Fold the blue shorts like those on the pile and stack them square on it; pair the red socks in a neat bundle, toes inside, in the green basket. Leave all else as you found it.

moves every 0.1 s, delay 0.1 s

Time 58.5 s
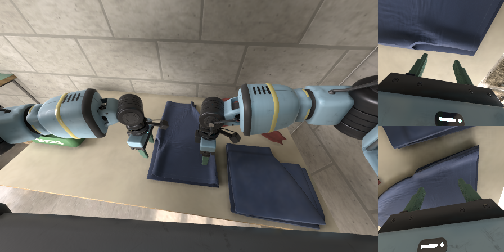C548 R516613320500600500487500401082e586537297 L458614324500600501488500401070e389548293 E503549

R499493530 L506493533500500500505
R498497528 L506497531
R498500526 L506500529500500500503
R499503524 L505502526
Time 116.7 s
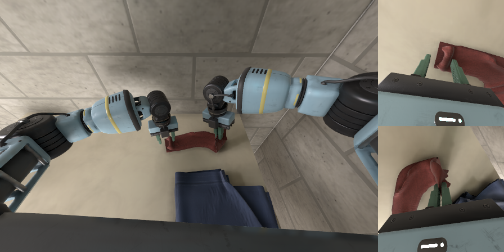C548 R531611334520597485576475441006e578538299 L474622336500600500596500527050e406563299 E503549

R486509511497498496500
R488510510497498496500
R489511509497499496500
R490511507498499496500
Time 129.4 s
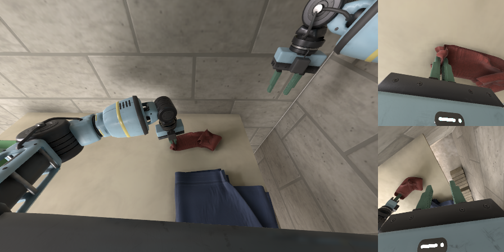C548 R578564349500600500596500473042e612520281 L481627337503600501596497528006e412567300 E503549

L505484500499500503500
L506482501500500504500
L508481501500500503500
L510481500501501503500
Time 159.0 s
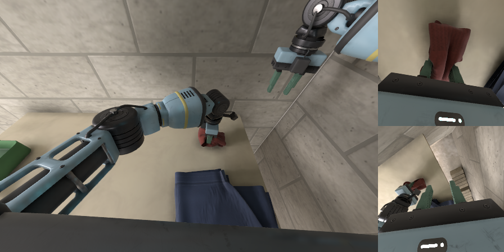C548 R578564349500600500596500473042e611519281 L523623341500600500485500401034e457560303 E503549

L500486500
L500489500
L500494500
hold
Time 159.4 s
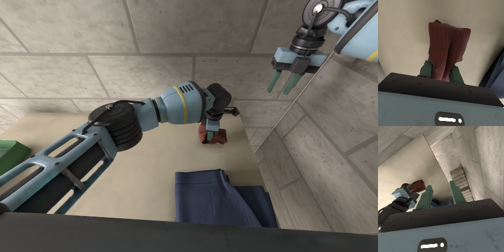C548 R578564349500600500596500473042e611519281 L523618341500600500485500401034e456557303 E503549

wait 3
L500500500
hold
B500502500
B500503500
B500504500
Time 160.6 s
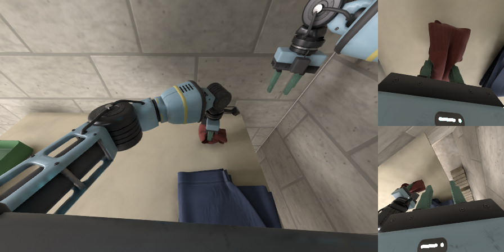C548 R578564349500600500596500473042e612519281 L523618341500600500485500401034e457557303 E503549

B499510499
B499510499
B499510500
B499510500
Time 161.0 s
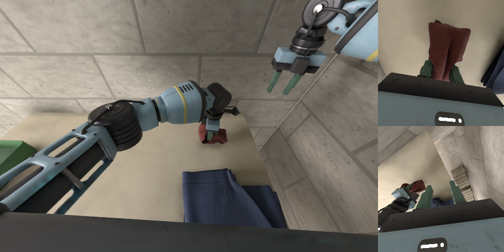C548 R578564349500600500596500473042e612519281 L523618341500600500485500401034e456557303 E503549

B500510500
B500510500
B499509500
B499508499
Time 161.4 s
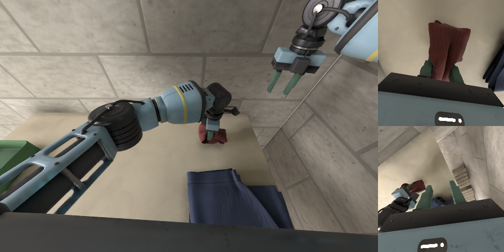C548 R578564349500600500596500473042e612519280 L523618341500600500485500401034e456557303 E503549

B499508499
B499507500
B500505500
B500504500
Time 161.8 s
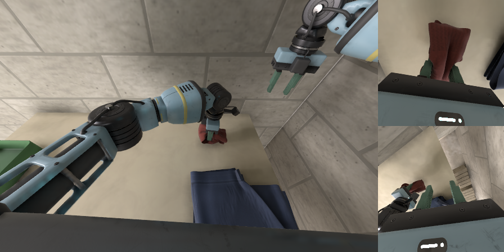C548 R578564349500600500596500473042e612519281 L523618341500600500485500401034e457557303 E503549

hold
B500501500
hold
B500502500
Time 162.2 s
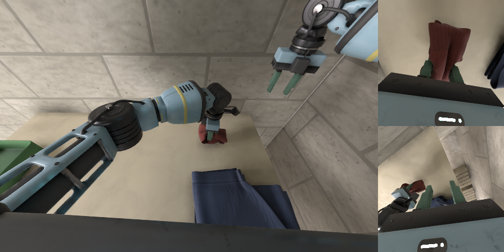C548 R578564349500600500596500473042e611519281 L523618341500600500485500401034e456557303 E503549

B499503500
B499505500
B500506500
B500507499
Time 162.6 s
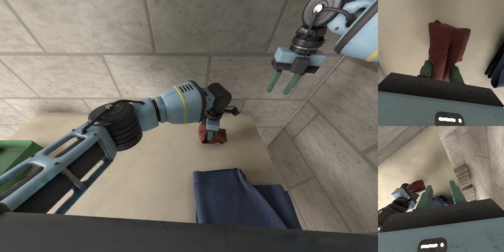C548 R578564349500600500596500473042e611519281 L523618341500600500485500401034e456557304 E503549

B499508499
B499509500
B499509500
B499510500
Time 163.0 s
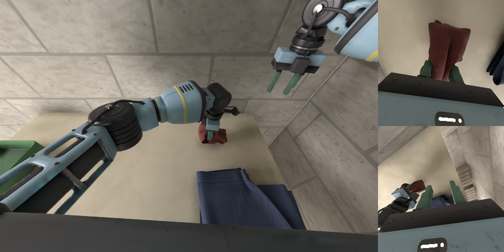C548 R578564349500600500596500473042e612519281 L523618341500600500485500401034e456557304 E503549

B499510500
B499510499
B499510499
B499510500
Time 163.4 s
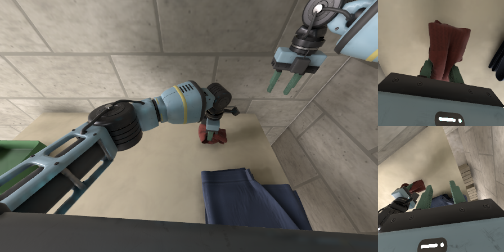C548 R578564349500600500596500473042e611519281 L523618341500600500485500401034e456557303 E503549

B499510500
B500509500
B500508499
B499506500
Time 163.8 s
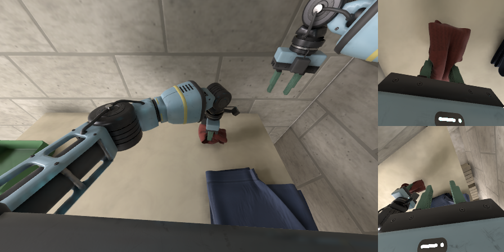C548 R578564349500600500596500473042e612519281 L523618341500600500485500401034e457557303 E503549

B499505500
B500504500
B500503500
hold
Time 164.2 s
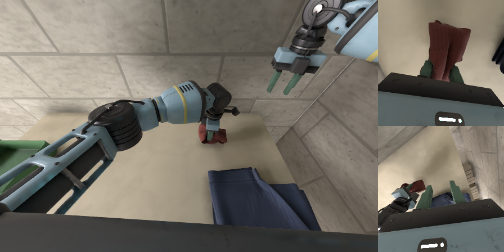C548 R578564349500600500596500473042e612519281 L523618341500600500485500401034e456557303 E503549

B500501500
B500503499
B499505499
B499507500
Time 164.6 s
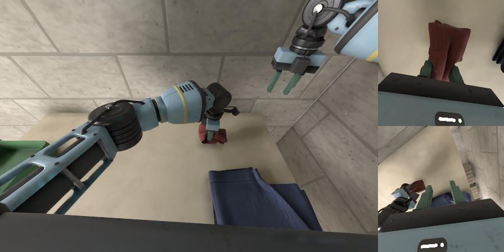C548 R578564349500600500596500473042e611519281 L523618341500600500485500401034e456557303 E503549

B499509500
B499509500
B500509500
B500508500
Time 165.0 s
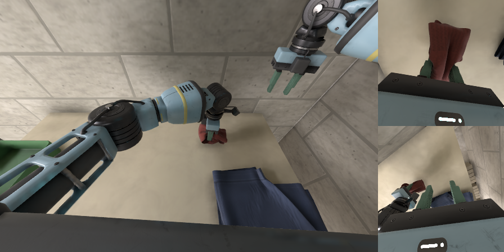C548 R578564349500600500596500473042e612519281 L523618341500600500485500401034e456557304 E503549

B499506499
B499503500
hold
hold
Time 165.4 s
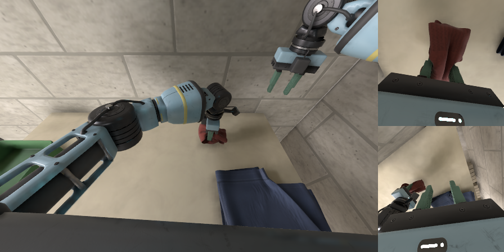C548 R578564349500600500596500473042e612519281 L523618341500600500485500401034e457557304 E503549

hold
hold
hold
L490497498500498500500
L480495497500495500500
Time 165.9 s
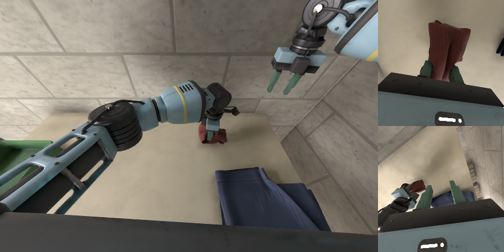C548 R578564349500600500596500473042e611519281 L523618341500600500485500401034e454557304 E503549

L474493497500493500500
L473493496500493500500
L471493495500493500500
L468492495499492500500
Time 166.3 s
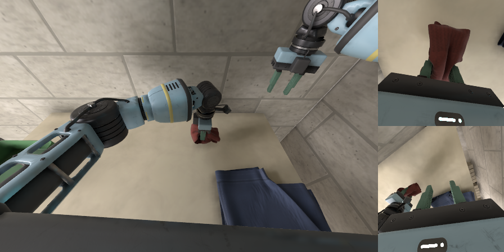C548 R578564349500600500596500473042e612519281 L512615339500600500495500400034e440557306 E503549

L466491495499491500500e464496501
L464491494500490500500e462495499
L462491493500490500500e461496496
L460490494500490500500e460496494
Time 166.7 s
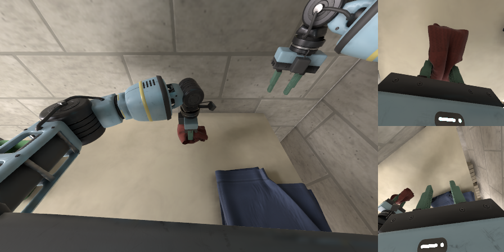C548 R578564349500600500596500473042e611519281 L497611337500600501509501400034e424555305 E503549

L458491493499490500500
L457491493499489500500
L455490492500488500500
L453491491500488500500
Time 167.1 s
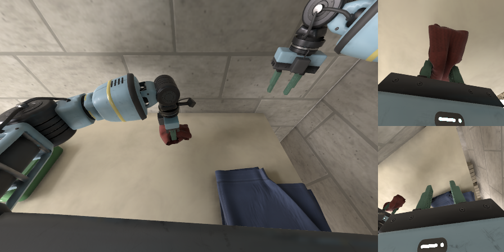C548 R578564349500600500596500473042e611519281 L478607334500600500525500403034e405554300 E503549

L452491491499488500500
L451491491499488500500e459492478
L450491490500487500500
L449489489500487500500
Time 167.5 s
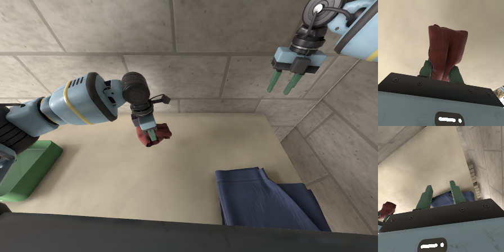C548 R578564349500600500596500473042e611519281 L457603330501600500543500410034e387552290 E503549

L448489489499487501500
L447490489499486501500
L448491489500486500500
L447490488500486500500
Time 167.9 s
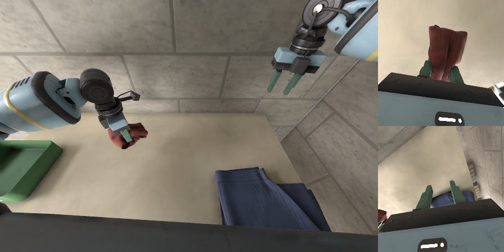C548 R578564349500600500596500473042e611519281 L434598325500600500561500420034e371549276 E503549

L446491488499486500500e472489461
L447492488499487500500e475489460
L447493488500487500500e479491460
L447494488500486500500
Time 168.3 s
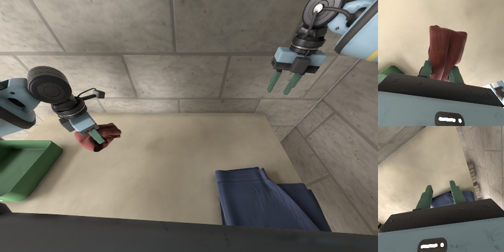C548 R578564349500600500596500473042e612519281 L411594319501600500575500434034e360545258 E503549

L447496488500487500500
L448498488500488501500
L449499488500488501500
L451500489500488500500
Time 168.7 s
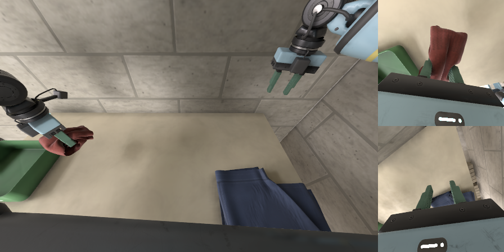C548 R578564349500600500596500473042e612519281 L388593314500600500587500450034e355543243 E503549

L451500490500488500500
L452500490500488500500
L454501489500489500500
L455501490500490500500
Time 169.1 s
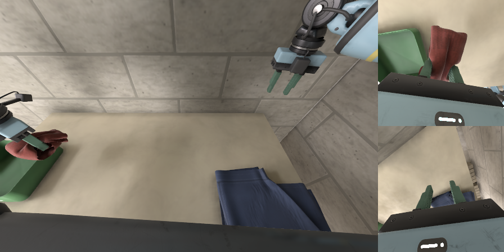C548 R578564349500600500596500473042e612519281 L367593309501600500594499467034e353541232 E503549

L457501491500490501500
L460501491500491501500
L462501491500491500500
L463501491500492500500
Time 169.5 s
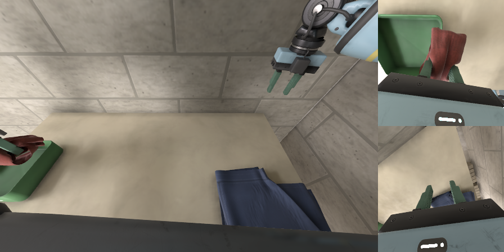C548 R578564349500600500596500473042e612519281 L348593305500600500598500481034e353539228 E503549

L465502492500492500500
L467503493500493500500
L469502493500493501500
L471502494500494501500
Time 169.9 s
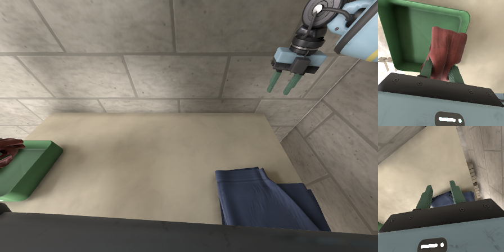C548 R578564349500600500596500473042e612519281 L333594302501600500600499492034e353539227 E503549

L474503494500494500500
L478503495500495500500
L487501497
L496500499
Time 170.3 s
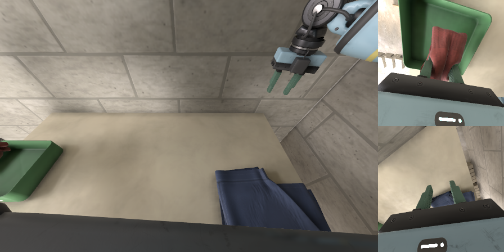C548 R578564349500600500596500473042e612519281 L322595299501600500600499500034e353539228 E503549

hold
hold
hold
hold
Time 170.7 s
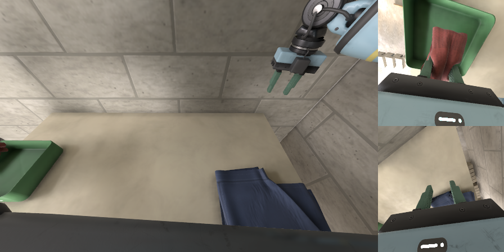C548 R578564349500600500596500473042e611519281 L322595299500600500600500500034e353539228 E503549

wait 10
L501505501
L501511501
L502516501
L502519501500499500500
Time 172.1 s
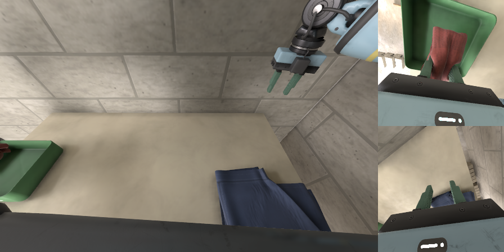C548 R578564349500600500596500473042e611519281 L322599299500600500600500500034e353540228 E503549

L502521501
L502522501
L502524500
L501525500
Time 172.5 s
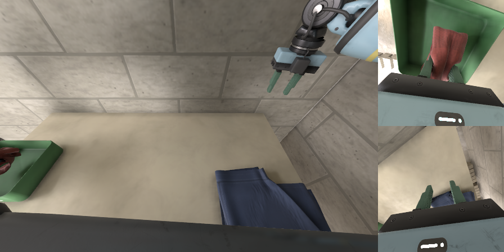C548 R578564349500600500596500473042e611519281 L323608300500600500600500501034e353541230 E503549

L501524500
L501523500
L500522500
L500519500
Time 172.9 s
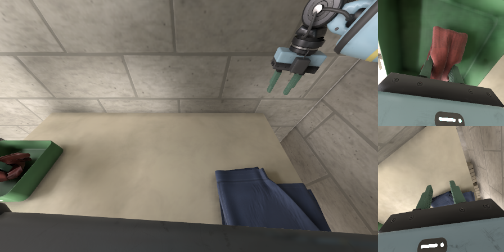C548 R578564349500600500596500473042e611519281 L324619299500600500600500501034e353542232 E503549

L500516500
L500513500
L500508500
hold
